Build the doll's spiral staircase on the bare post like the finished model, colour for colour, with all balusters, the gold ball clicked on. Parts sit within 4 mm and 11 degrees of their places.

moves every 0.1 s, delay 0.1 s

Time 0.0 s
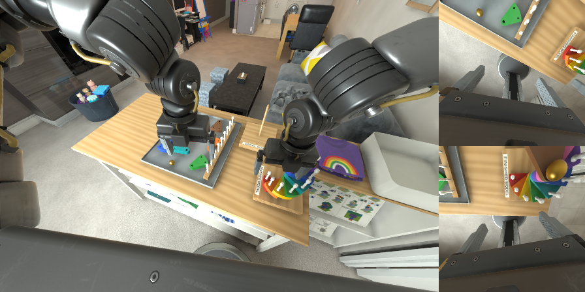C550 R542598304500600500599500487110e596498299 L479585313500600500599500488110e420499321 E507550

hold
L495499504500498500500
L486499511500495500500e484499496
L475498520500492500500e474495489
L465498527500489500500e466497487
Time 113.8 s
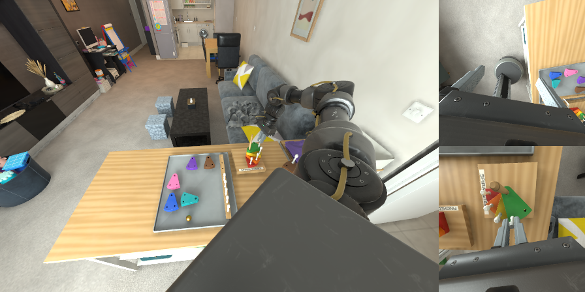C545 R560651409484599494468500595011e591557360 L376585247500600500532500595110e372500186 E455545

R501506499
hold
R500502500
R500500500501500500518
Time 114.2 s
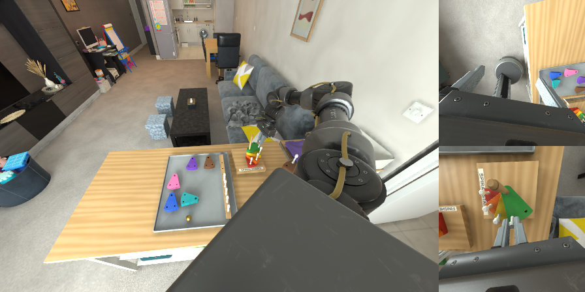C545 R560653409484599494468500595011e591558360 L376585247500600500532500595110e372500186 E455545

R500500500
R500500500500500500500
hold
hold
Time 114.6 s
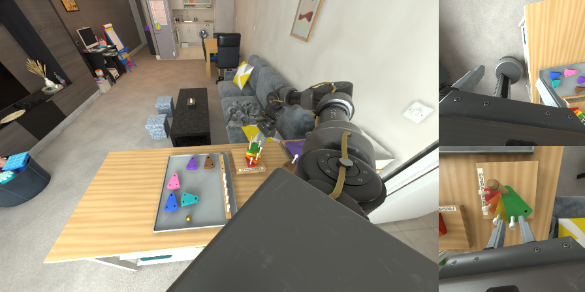C545 R560653409484599495468500595029e591558360 L376585247500600500532500595110e372500187 E455545

hold
R500485499
R498469498500498500500
R491454493500492500500
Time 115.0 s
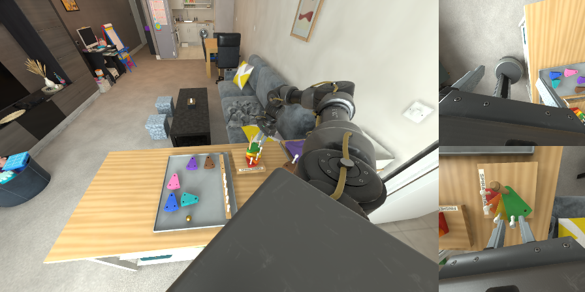C545 R560649409484599495468500595029e591558360 L376585247500600500532500595110e372500186 E455545

R482449487500485500500
R477456483500481500500
R475468482500480500500e496486503 Le500500499
R474476483500479500508e492481504 Le500500500
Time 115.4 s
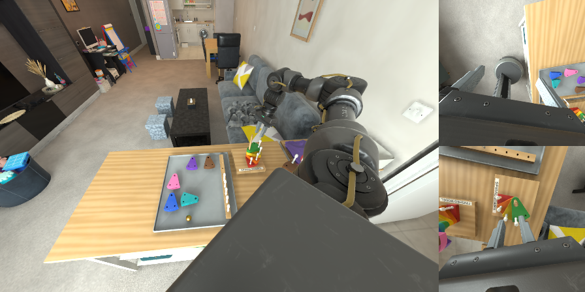C545 R553631404485599492449499586029e594553359 L376585247500600500532500595110e372500187 E455545

R467487477500472500500e488482506
R457503468499463499525e479488512
R450517463499457499500e471492516
R448525463499456500540
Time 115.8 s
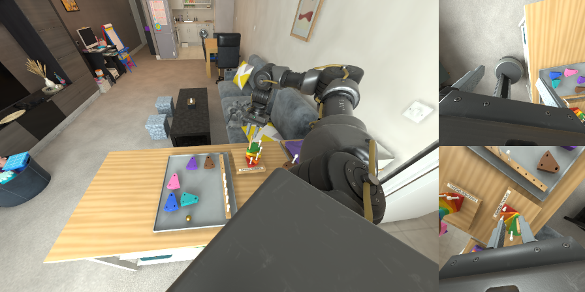C545 R538628393491599487417500556029e588547361 L376584247500600500532500595110e371501187 E455545

R448529463499457500540
R448530464499457501540
R448531464500456501540
R449530464500456501535
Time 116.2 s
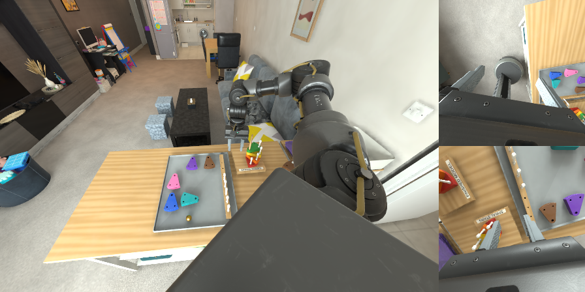C545 R518640378501599483400501498056e571546369 L376585247500600500532500595110e372500186 E455545

R449530464500457501500e433507511
R449529465500458500500
R448530465500457500500
R448530465500457501500
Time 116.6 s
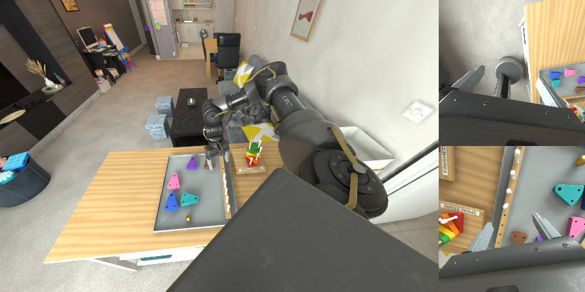C545 R497652364511599487420501440084e544549374 L376585247500600500532500595110e372500187 E455545

R449529467500458501500
R449529466500457500500e423518481
R450529467500458500500e425515474
R450528468500459500500e432517469
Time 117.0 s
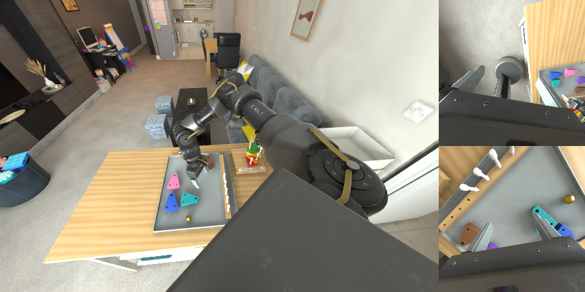C545 R476664350517598495469500405084e512556369 L376584247500600500532500595110e372500186 E455545

R454525471500463501500e446522470
R463521475500469501500e461524474
R474515483500478501500
R484510490500486500500
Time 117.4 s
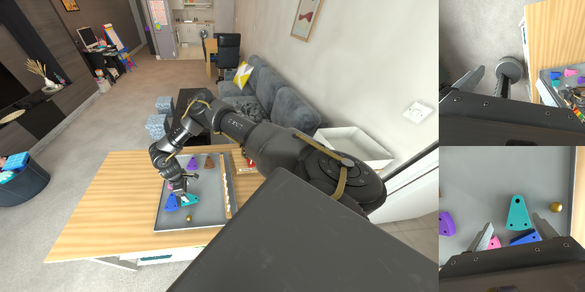C545 R459674339517598503518500402084e490565357 L376585247500600500532500595110e372500187 E455545

R492505495500493500500
hold
R500500500500499501500
hold
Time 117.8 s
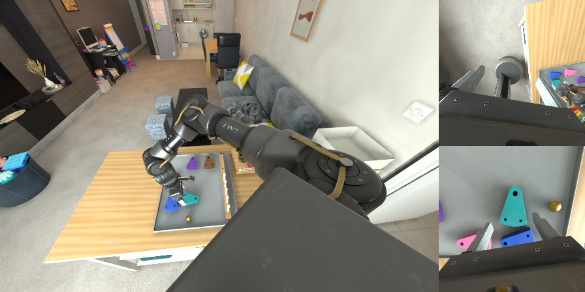C545 R455676337517598505527500404084e484567353 L376585247500600500532500595110e372500187 E455545

R500499500500500500500
hold
R500500500
hold
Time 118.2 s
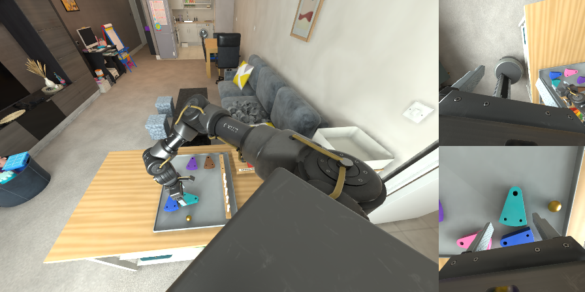C545 R455676337517599505527500404084e484567353 L376585247500600500532500595110e372500187 E455545

hold
R500509500e504511500
R500517500e504522498
R501521500
R500519500
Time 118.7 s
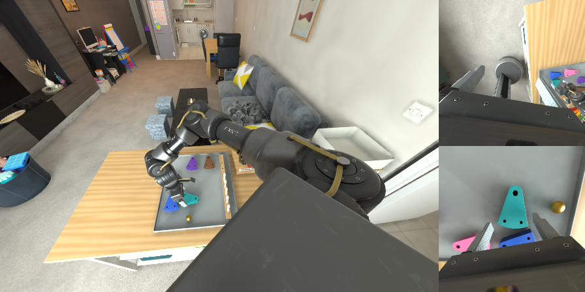C545 R455681337517598505527500404084e485572353 L376585247500600500532500595110e372500187 E455545

R500515500
R500511500
R500506500
hold
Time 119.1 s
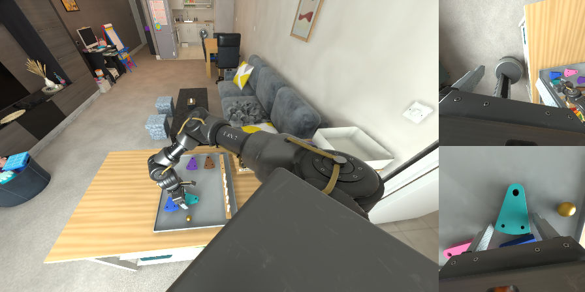C545 R455687337517598505527500404084e485577351 L376585247500600500532500595110e372501187 E455545

hold
R501500500500500500467
hold
hold
hold
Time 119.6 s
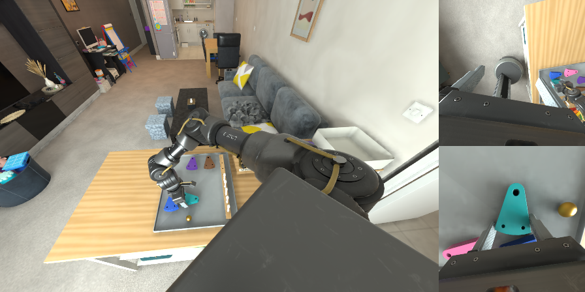C545 R455687337517598505527500404067e485577351 L376585247500600500532500595110e372500187 E455545

hold
hold
R501485500
R504471503500502500500
R516463514500510500500
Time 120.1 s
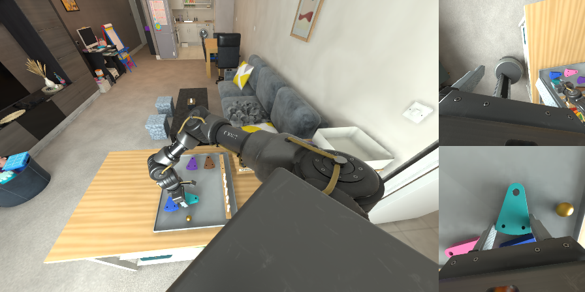C545 R456684337516599505527500404067e485576351 L376585247500600500532500595110e372500186 E455545

R532465525500518500500
R543466534500523500500
R547465538499525500500
R547466538499526500500
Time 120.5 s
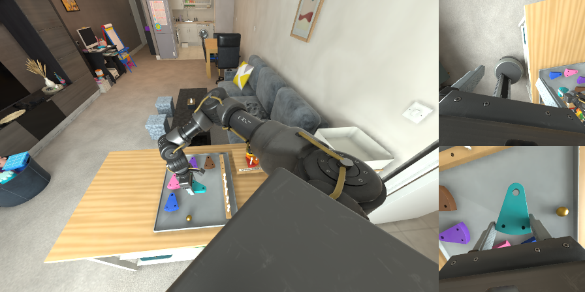C545 R469669348517599501502500400067e499566363 L376585247500600500532500595110e372501187 E455545

R546466538500526499500
R545466537500526499500
R545466537500525499500e557476511
R546466538500526500500e558477506
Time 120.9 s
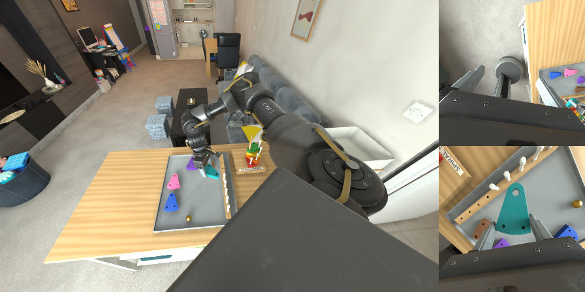C545 R487655363516599494465500406067e524556372 L376585247500600500532500595110e372500187 E455545

R546467538500526500500e555478502
R547467539500526500500e550475498
R546467538500525499500e544478495
R544467538500525499500e540485494
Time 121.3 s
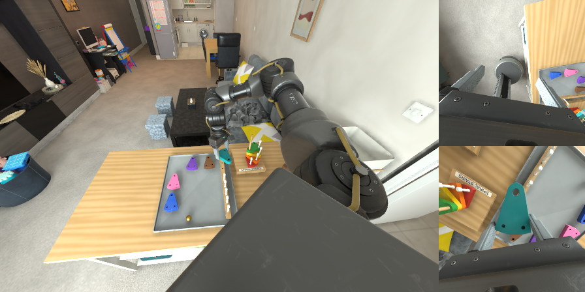C545 R506641379512599488433499425067e547546373 L376585247500600500532500595110e371500186 E455545

R545467537500526499500e534486493
R546468539500527500500e530482492
R548473540500527500500
R549483542500527499500
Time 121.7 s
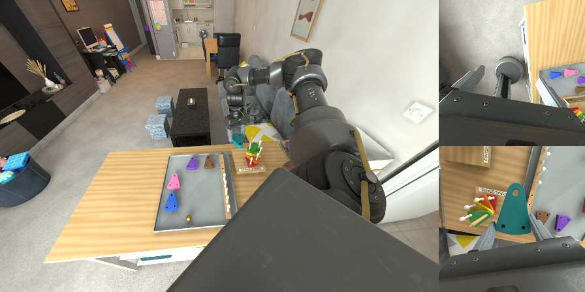C545 R525628395507598484411499455067e563540371 L376585247500600500532500595110e372501187 E455545

R549495543500528499500
R545504540501526499500
R540508535501523499500
R528509526501516499500
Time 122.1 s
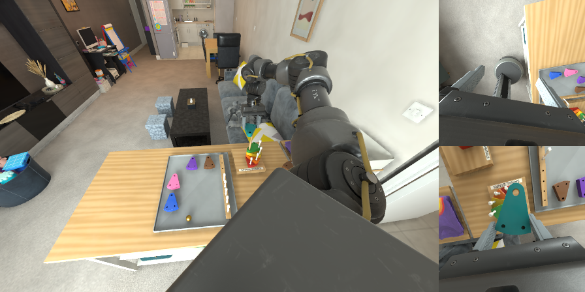C545 R544626411500598482400499492067e567541369 L376585247500600500532500595110e371501186 E455545

R518508517501510499500
R508505508501505499500
hold
R500500500
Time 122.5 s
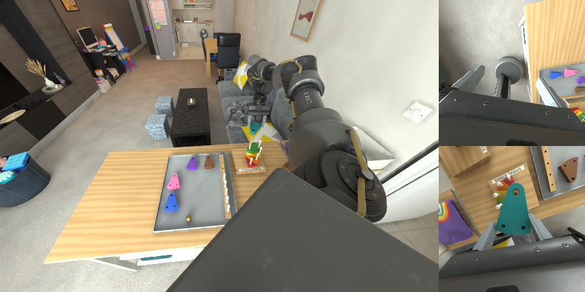C545 R551629417499599483400500506067e563544371 L376585247500600500532500595110e372501186 E455545

hold
hold
hold
R500504500499501500500
R501508500499503500500
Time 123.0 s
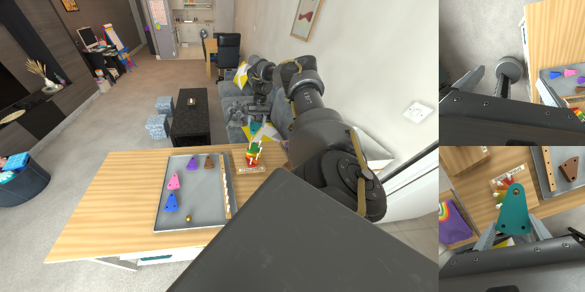C545 R551629418499599483400500506067e563544371 L376585247500600500532500595110e371500186 E455545

R501510500
R501509500
R501508500
R500507500
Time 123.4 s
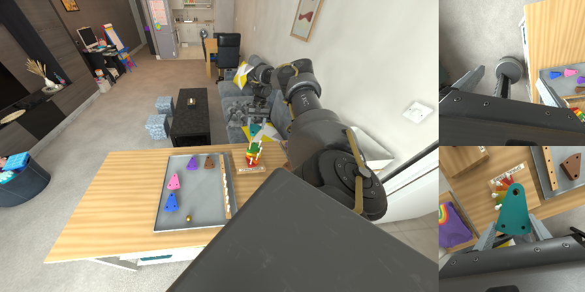C545 R552633418499598482400500508067e562547371 L376585247500600500532500595110e372501186 E455545

R500505500
hold
R500501500
hold
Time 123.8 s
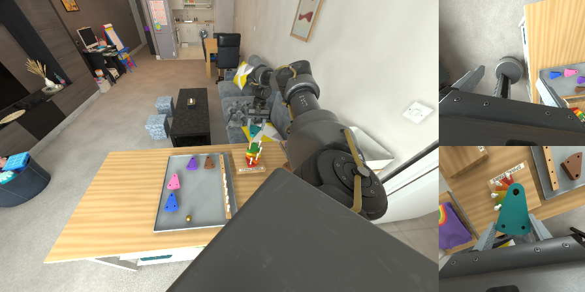C545 R552634418498598482400500508067e561548372 L376585247500600500532500595110e372501187 E455545

hold
R500499500
R500498501
hold
R500500500
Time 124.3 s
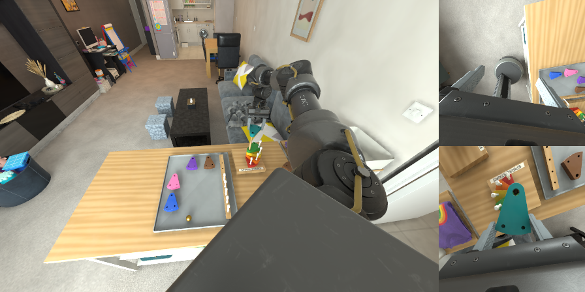C545 R552634418499598482400500508067e562548372 L376585247500600500532500595110e372501187 E455545

R500501500
R500502500
hold
hold
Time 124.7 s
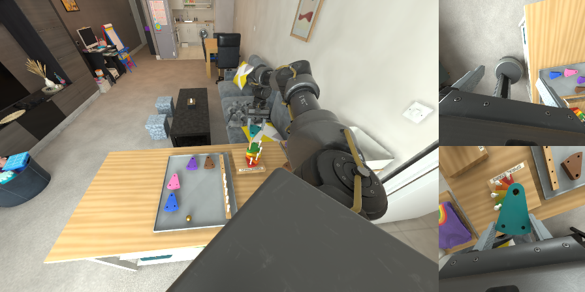C545 R552634418498598482400500508067e561548372 L376585247500600500532500595110e372501187 E455545

hold
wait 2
R500500501501500500500
R501499501
hold
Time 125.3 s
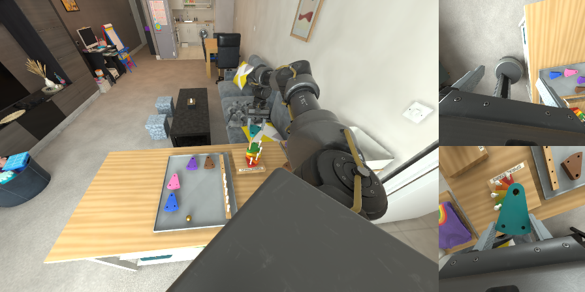C545 R552634418498598482400500508067e561548372 L376585247500600500532500595110e372501187 E455545

hold
R501501501
hold
R501502501
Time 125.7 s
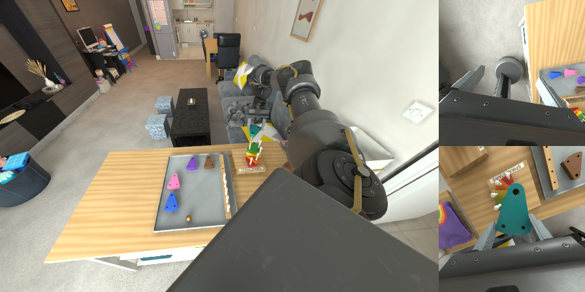C545 R552634418498598483400500508067e562548372 L376585247500600500532500595110e372501187 E455545

hold
hold
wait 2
R500500501
R500499500
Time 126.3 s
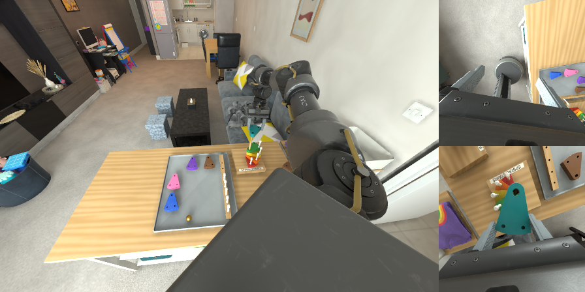C545 R552634418498598482400499508067e561548372 L376585247500600500532500595110e372501187 E455545

R499499500
hold
R500501499
hold
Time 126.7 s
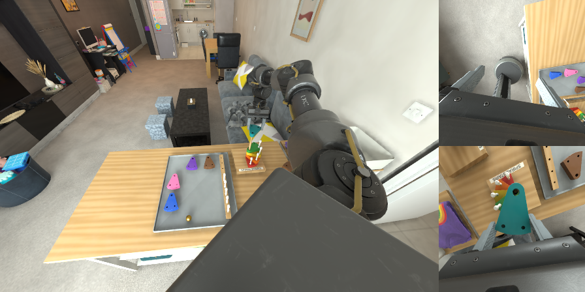C545 R551634418498599483400500508067e562547371 L376585247500600500532500595110e371500186 E455545

R500501499
R500501500
hold
hold
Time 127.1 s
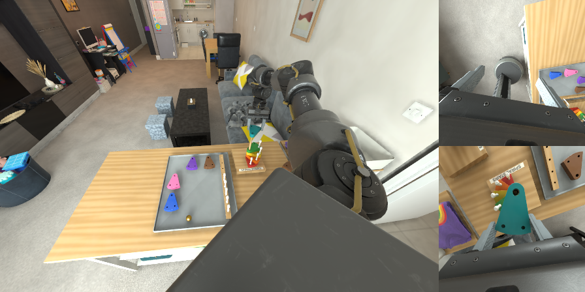C545 R552635418498598483400500508067e563548372 L376585247500600500532500595110e372500187 E455545

hold
R500506500
R500512500
R500516500
R500516501
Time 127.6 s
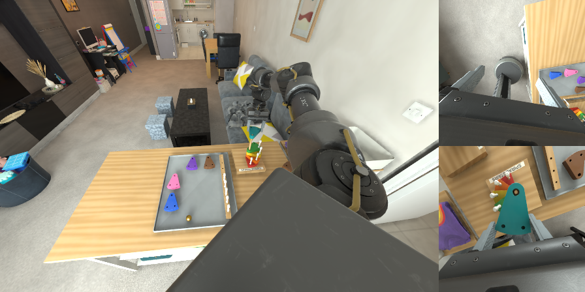C545 R552638418499599483400500508067e562549372 L376585247500600500532500595110e372501187 E455545

R500515500
R500515500
R500516500
R500516501
